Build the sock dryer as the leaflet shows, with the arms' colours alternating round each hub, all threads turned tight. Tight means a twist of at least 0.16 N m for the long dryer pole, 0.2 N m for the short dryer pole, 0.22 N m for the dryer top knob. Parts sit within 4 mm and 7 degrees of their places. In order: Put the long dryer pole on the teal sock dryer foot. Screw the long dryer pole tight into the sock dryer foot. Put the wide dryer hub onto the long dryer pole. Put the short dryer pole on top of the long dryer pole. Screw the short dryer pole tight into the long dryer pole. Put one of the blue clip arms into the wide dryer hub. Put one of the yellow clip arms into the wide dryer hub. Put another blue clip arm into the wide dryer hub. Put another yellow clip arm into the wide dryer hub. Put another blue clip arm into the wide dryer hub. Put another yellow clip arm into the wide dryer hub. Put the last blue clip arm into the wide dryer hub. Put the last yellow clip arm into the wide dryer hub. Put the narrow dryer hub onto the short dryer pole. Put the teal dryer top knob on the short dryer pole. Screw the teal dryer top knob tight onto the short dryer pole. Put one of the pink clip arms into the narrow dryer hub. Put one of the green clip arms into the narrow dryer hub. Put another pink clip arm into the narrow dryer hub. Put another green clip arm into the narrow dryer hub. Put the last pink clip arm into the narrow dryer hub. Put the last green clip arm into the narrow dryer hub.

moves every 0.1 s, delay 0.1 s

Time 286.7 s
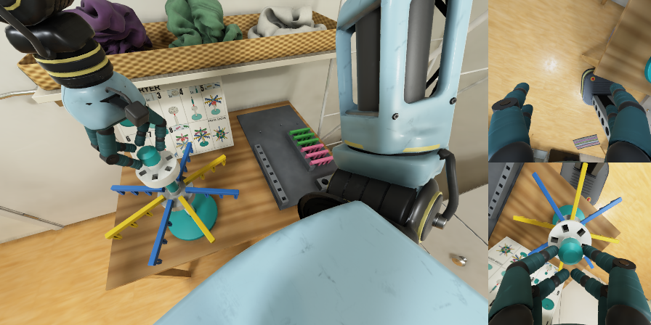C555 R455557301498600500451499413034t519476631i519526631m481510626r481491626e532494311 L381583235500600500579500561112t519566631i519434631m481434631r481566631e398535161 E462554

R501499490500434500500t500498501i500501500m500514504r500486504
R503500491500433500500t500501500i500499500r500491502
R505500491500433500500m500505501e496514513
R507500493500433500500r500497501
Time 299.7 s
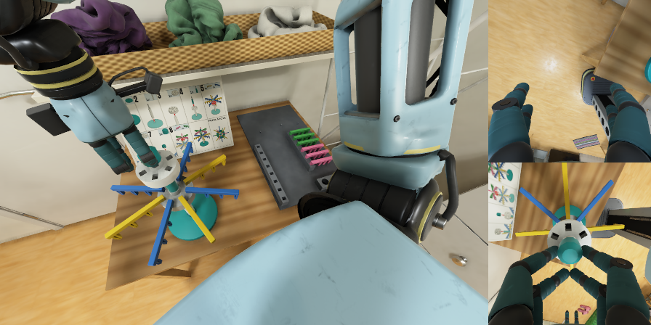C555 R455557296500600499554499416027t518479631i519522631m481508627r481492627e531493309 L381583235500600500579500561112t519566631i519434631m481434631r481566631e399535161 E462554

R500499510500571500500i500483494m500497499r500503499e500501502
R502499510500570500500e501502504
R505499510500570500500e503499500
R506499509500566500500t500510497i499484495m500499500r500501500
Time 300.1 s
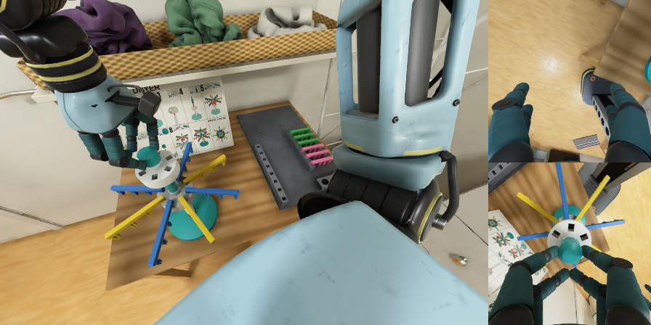C555 R454557300498600500460499408027t518479631i519522631m481507627r481493627e531492308 L381583235500600500579500561112t519566631i519434631m481434631r481566631e399535161 E462554

R506499506500546500500
R504499502500524500500i499485495m500500499
Rt500509498i499486496m500500499r500500499
R501499500i499486496m500501500r500499500
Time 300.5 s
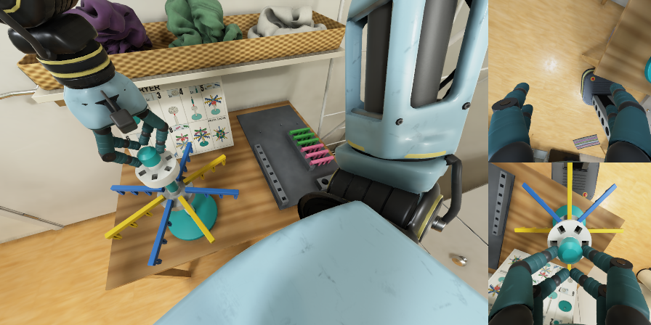C555 R455557302498600500427499432027t518479631i519522631m481507627r481493627e532491306 L381583235500600500579500561112t519566631i519434631m481434631r481566631e398535161 E462554

Ri499486496
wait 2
R501499499500497500500t500505499i499493498
R500499499500492500500t500501500i500501500
R499499498500483500500t500498500i500502500m500502500r500498500
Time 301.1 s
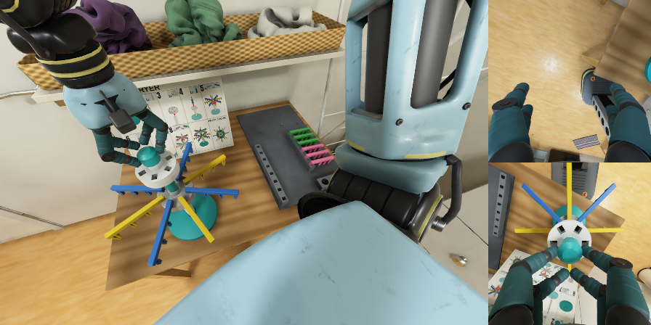C555 R455557302499600500427499432027t518479631i519522631m481508627r481492627e532491305 L381583235500600500579500561112t519566631i519434631m481434631r481566631e398535161 E462554

R499500496500473500500t500496500i500504500m500504501r500495501
R498500494500457500500t500492500i500508500m500513502r500487502
R498500492500444500500t500493500i500506500m500515503r500485503
R499500490500436500500t500497499i500501499m500514502r500487502
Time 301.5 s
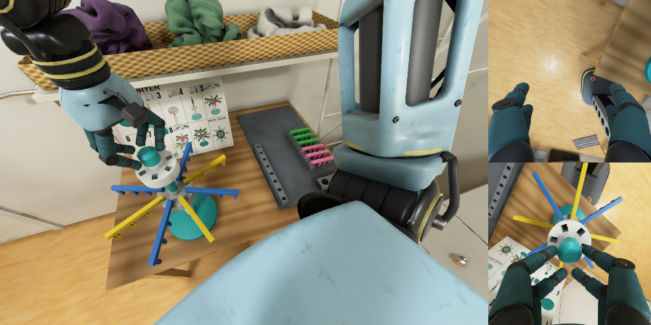C555 R454557301499600500451500413037t518474632i519527632m481512628r481487628e531493309 L381583235500600500579500561112t519566631i519434631m481434631r481566631e398535161 E462554

R501500489500434500500t500501500m500509502r500491502
R504500489500434500500t500502500m500506501e496514516
R505499490500433500500t500501500r500497501e497513515
R508499491500433500500e498514514
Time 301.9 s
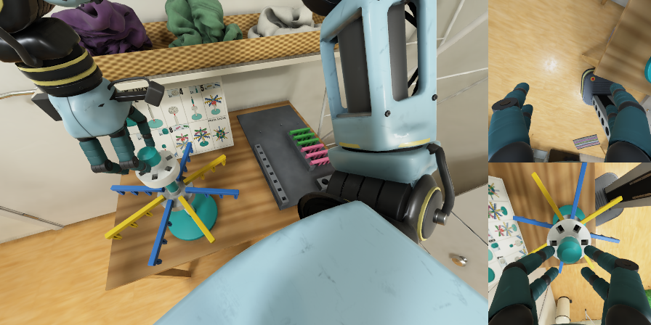C555 R454557297499600499529500404040t518472631i519528631m481526631r481474631e529498315 L381583235500600500579500561112t519566631i519434631m481434631r481566631e399535161 E462554

R509499492500433500500e498515515
R510500495500433500500r500499500e499516515
R511500496500433500500e500516515
R512500498500433500500e500517515
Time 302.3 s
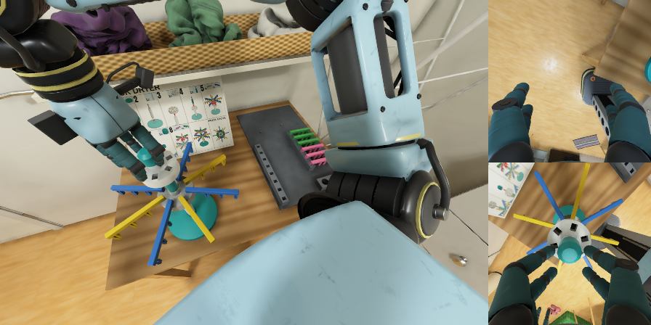C555 R457557294500600499594500466040t518472631i519528631m481528631r481473631e529505322 L381583235500600500579500561112t519566631i519434631m481434631r481566631e399535161 E462554

R512500500500433500500e501517515
R512500503500433500500e501517514
R511500505500433500500
R510500506500433499500
